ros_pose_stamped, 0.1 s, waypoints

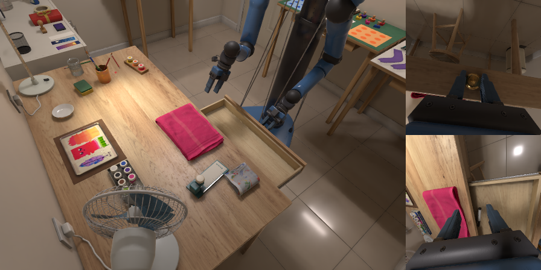R 530 -25 849, 45 0 -89, -89 -1 -45, 58. L 341 225 672, 77 0 -63, -1 100 0, 34. Base. Camera 1182 718 1656, -41 -50 -76, -81 59 5
right_pose: {position: {x: 0.5299, y: -0.0253, z: 0.8491}, orientation: {x: -0.692, y: 0.684, z: -0.163, w: 0.164}}
right_gripper: {position: 0.0584}
left_pose: {position: {x: 0.3408, y: 0.2250, z: 0.6723}, orientation: {x: -0.003, y: 0.904, z: 0.001, w: 0.428}}
left_gripper: {position: 0.0342}
base: {forward: 0.0000, left: 0.0000, turn_left: 0.000}

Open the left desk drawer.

right_pose: {position: {x: 0.5288, y: -0.0257, z: 0.8497}, orientation: {x: -0.688, y: 0.687, z: -0.164, w: 0.164}}
left_pose: {position: {x: 0.3131, y: 0.2246, z: 0.6711}, orientation: {x: -0.002, y: 0.907, z: 0.007, w: 0.421}}
left_gripper: {position: 0.0001}
base: {forward: -0.0001, left: 0.0000, turn_left: 0.000}
